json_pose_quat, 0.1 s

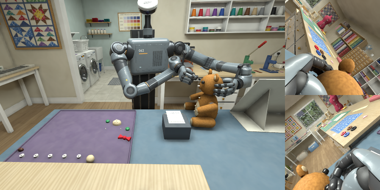R 443 175 228, 71 64 -29, 64 -76 -10, 0, tips 14 51 101, 23 39 101, 6 44 66, -13 42 59. L 502 228 215, -38 -92 -1, -92 38 2, 96, tips 16 20 119, 28 -93 126, 6 -98 126, -17 -92 122. Base. Camera 1067 -293 469, -88 22 -42, 24 97 -2
{"right": {"position": [0.443, 0.175, 0.228], "rotation": [0.242, -0.765, -0.247, -0.543], "gripper": 0.000, "thumb": [0.014, 0.051, 0.101], "index": [0.023, 0.039, 0.101], "middle": [0.006, 0.044, 0.066], "ring": [-0.013, 0.042, 0.059]}, "left": {"position": [0.502, 0.228, 0.215], "rotation": [0.588, 0.402, -0.587, 0.385], "gripper": 0.096, "thumb": [0.016, 0.020, 0.119], "index": [0.028, -0.093, 0.126], "middle": [0.006, -0.098, 0.126], "ring": [-0.017, -0.092, 0.122]}, "base": [0.000, 0.000, 0.000]}

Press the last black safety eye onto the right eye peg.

{"right": {"thumb": [0.017, 0.042, 0.108], "index": [0.024, 0.050, 0.109], "middle": [0.006, 0.044, 0.069], "ring": [-0.013, 0.041, 0.062]}, "left": {"rotation": [0.587, 0.402, -0.588, 0.385], "gripper": 0.084, "thumb": [0.017, -0.016, 0.126], "index": [0.028, -0.065, 0.125], "middle": [0.005, -0.083, 0.126], "ring": [-0.020, -0.086, 0.122]}}
